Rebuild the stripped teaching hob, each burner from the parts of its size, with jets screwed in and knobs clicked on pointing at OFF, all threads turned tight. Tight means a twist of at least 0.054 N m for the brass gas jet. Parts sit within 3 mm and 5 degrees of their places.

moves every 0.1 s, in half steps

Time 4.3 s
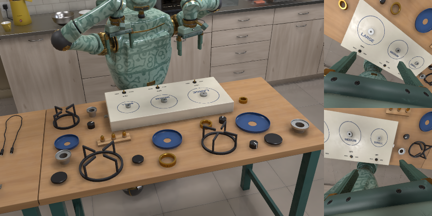C532 R446654623501600500417501445110e384634610 L528663632500600500417500444110e562622695

hold
R498494502 L498492502
R498480504e491474511 L498478504e491474507
R498464504e488452519 L498462504e487456512
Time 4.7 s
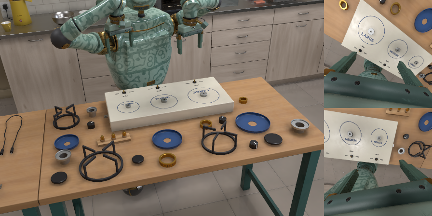C532 R446651623501600500417501445110e383632611 L528660632500600500417500444110e561620695

R497450506498500498500e488442521 L496448504498500498500e485450512
R496446504e492444519 L498448502e487456506
R500448498e496444517 L500450500e488462503
R502458498e497450512 L500458500e489458505
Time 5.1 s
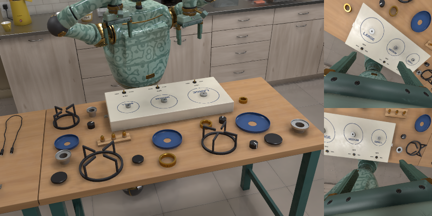C532 R446640623501600500417501445110e381619615 L528649633501600500417500444110e558610697

R502456500e497450512 L500458500e489458505
R500456500e497452512 L500458500e488458503
R500462500500500500500e497456510 L502464500e489458505
R500478498e496466504 L502478498500500502500e492466503
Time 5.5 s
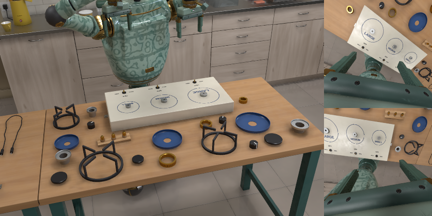C532 R446632623501600500417501445110e380609618 L528641633501600500417500444110e556601698

R502492498e498482502 Le498486498
hold
hold
R500498502500500500500
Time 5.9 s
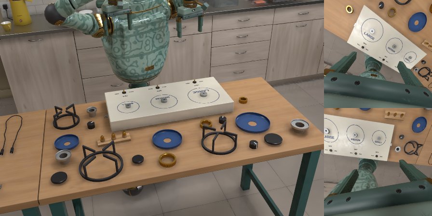C532 R446632623501600500417501445110e380607618 L528641632500600500417500444110e555599698

R498498502
L500498502 B500500498
B503499491
B507498479
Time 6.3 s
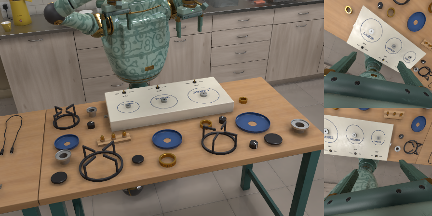C532 R444632623501600500416501446110e379607618 L527641631500600499416500445110e555599697

B511496465
B514495452
B517494441
B520493433
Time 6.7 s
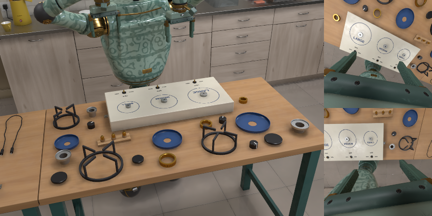C532 R430632618501600500408501460110e367607623 L513641614500600500409500459110e552599678

B521491428
B522491426
B522491426
B521492428
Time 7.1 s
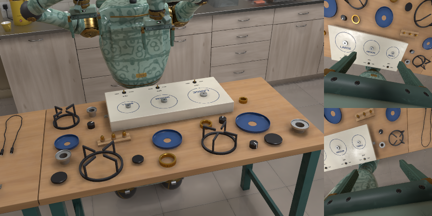C532 R409632616501600500402501481110e348607635 L488641593500600500402500480110e541599647

B520492432
B518494440
B515495450
B512496461
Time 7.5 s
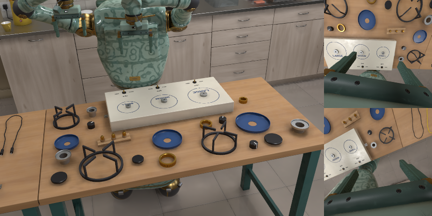C532 R392632618501600499400501498110e335607648 L467641581500600500400500497110e526599624

B508497474
L500498502500500500500 B503499488
hold
hold
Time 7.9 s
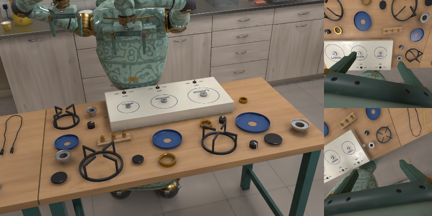C532 R389632619501600499400501501110e332607652 L462641580500600500400500500110e522599619

hold
L500500500
hold
hold
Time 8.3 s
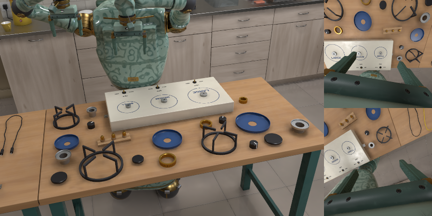C532 R389632618501600499400501501110e332607652 L462641580500600500400500500110e522599619

hold
R496500478500504500500 L526500501
R489500453500510498500e508490497 L553500502
R484498427500516498500e513488490 L583498501500498498500
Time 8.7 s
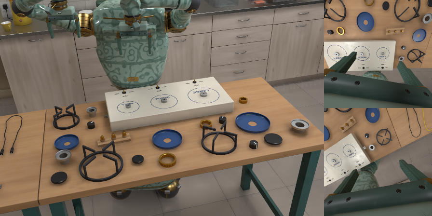C532 R387632612502600500400502506110e332606651 L470641580500600500400500500110e527599620

R480496412500520498500e520484482 L603498502
R477500402500522498500e528478479 L611498504
R476504398498522498460e534472480 L611500504500500498460
R474514396496522498460e535482470 L613500503502500496460
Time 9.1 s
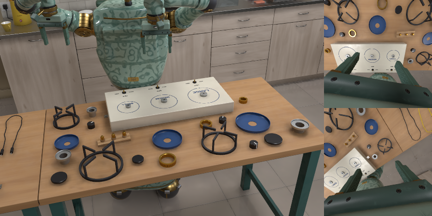C532 R382633591503600500402503522074e338601647 L493641581501600499400501499080e545601625

R475524400496524498460 L615498503502498496460
R478544410498524498460 L615498501500498496460
R481564422498522498469 L613498501500500496463
R485582439496522498500 L615498503
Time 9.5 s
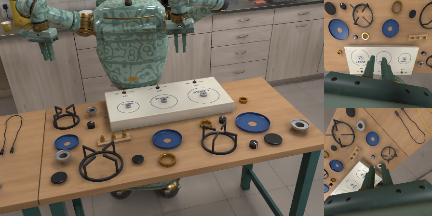C532 R377644572505600499408505538018e344604637 L518641581503600500400503499018e560604633

R489594457496522496500 L615498503502498498500
R493602477498522496500 L613498503500498496500
R497604490498522498500 L611500504500498496500
R500606498496522498500 L613500503
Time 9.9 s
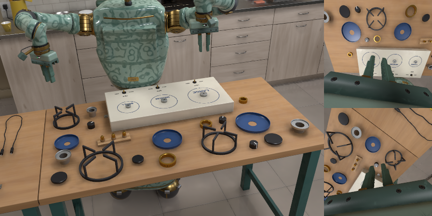C532 R376666568506600496415507553018e340616633 L542641581504600500400504497018e571609641

R502604500496522496500 L615502503502498496500
R500604500498522496500 L611510502e525514529
R500606500498524498500 L609522502500498496500e525516527
R500606500498524498500 L601542503
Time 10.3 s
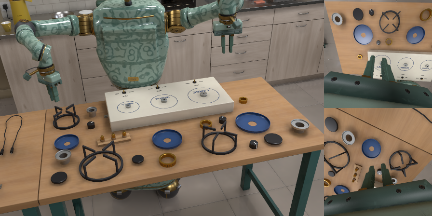C532 R376689567507600494426509566018e336628633 L566645582506600500400506496018e577613648

R500602500498522496500 L589562502500500496500
R500606500498522498500 L570582500
R500606500498522498500 L548596501500498496500
R500602500498520498500 L526604501
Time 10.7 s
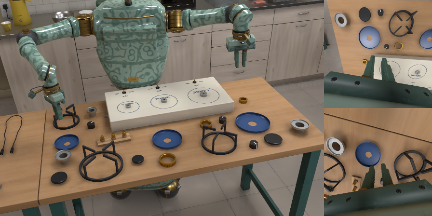C532 R376713567507599491438511578018e336639632 L579664582508600501400508496018e583624651

R500596500498520498500 L512608501
R500580500498514498500 L504610500500498498500
R500560500 L500612500500498496500
R500530500 L498608500
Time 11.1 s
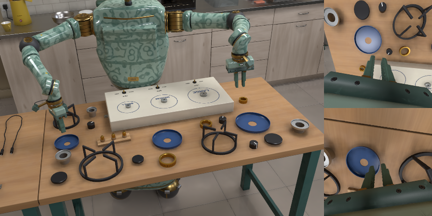C532 R376728567507599490445512582018e337648631 L580688582510599501401510495018e585633653

R500510502498500500500 L500610502498498498500
L502610502
L500610502500498498500
L498608500
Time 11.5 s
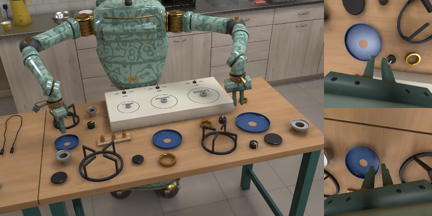C532 R376729567507599489445513582018e337649631 L581712582512599501401512494018e585641652

L498606500
L500588500
L500564500498498498500
L498534500
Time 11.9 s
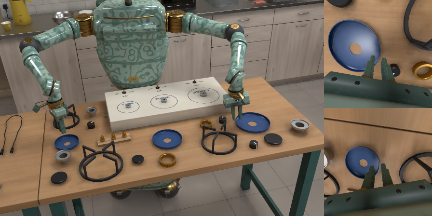C532 R376729567507599489445513582018e337649631 L580729582512599501401512493018e583647648

hold
hold
hold
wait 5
R494510497 L500516502
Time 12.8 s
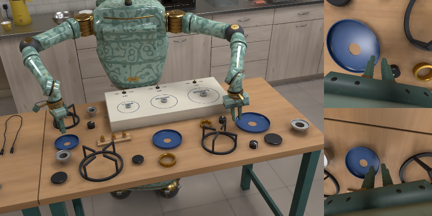C532 R376729567507599489445513582018e337649631 L580730582512599500401512493018e583648648

R487522495 L500532504
R492528497502500500500 L500534502502502500500
R498526500 L500524500e492502487
R500520500 Le497498494
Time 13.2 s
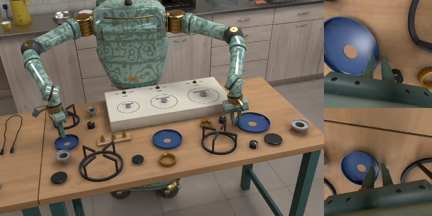C532 R375735566507599490444512582018e338652630 L581736582512599501401513494018e582649646

R498514502 L500500502
hold
R500500500
R500500500 L500500500500500500482
